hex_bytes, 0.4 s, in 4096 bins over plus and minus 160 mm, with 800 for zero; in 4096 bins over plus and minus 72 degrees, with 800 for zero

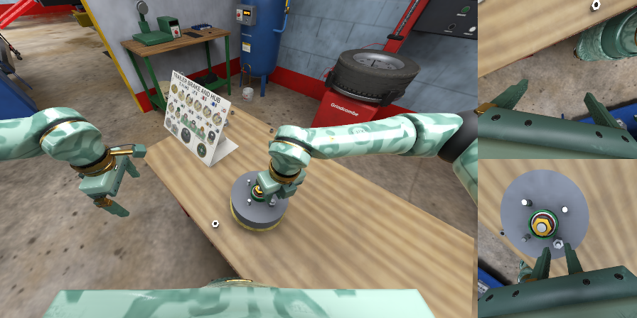R 102 431 216, 0 100 0, 93 0 36, 27. L -302 395 212, 0 100 0, 16 0 -99, 110. Base. Head 0 50. Camera 585, 0 77 64, 100 0 0

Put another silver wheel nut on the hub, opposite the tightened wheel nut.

8007FE7A9800800800C05800800800800800800004800800800800800
